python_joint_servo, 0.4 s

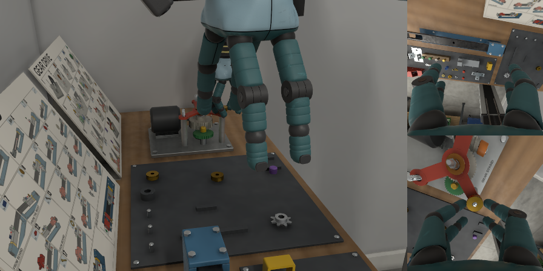R joints 13 94 -58 119 68 -50 -162, 288 -406 960, 0 0 -100, -96 -28 0, 28, tips 18 -22 131, 19 22 131, -19 22 131, -19 -22 131. L joints 73 40 -70 98 -102 100 -36, 489 163 1156, 0 0 -100, 0 -100 0, 112, tips 19 66 131, 19 -66 131, -19 -66 131, -19 66 131. Torso joints 899. Base. Camera 627 473 1286, -28 -88 -39, -95 31 -2
right.servo_j([0.230, 1.643, -1.012, 2.077, 1.195, -0.865, -2.825])
right.gripper.move(0.028)
right.move_thumb(0.018, -0.022, 0.131)
right.move_index(0.019, 0.022, 0.131)
right.move_middle(-0.019, 0.022, 0.131)
right.move_ring(-0.019, -0.022, 0.131)
left.servo_j([1.268, 0.698, -1.218, 1.710, -1.781, 1.752, -0.620])
left.gripper.move(0.112)
left.move_thumb(0.019, 0.066, 0.131)
left.move_index(0.019, -0.066, 0.131)
left.move_middle(-0.019, -0.066, 0.131)
left.move_ring(-0.019, 0.066, 0.131)
torso.move(0.899)
base.move(0.000, 0.000, 0.000)

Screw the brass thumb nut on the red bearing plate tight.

right.servo_j([0.235, 1.632, -1.009, 2.074, 1.185, -0.877, -2.618])
right.gripper.move(0.008)
right.move_thumb(0.018, -0.013, 0.129)
right.move_index(0.019, 0.009, 0.128)
right.move_middle(-0.019, 0.010, 0.128)
right.move_ring(-0.019, -0.010, 0.128)
left.servo_j([1.268, 0.699, -1.218, 1.711, -1.781, 1.752, -0.619])
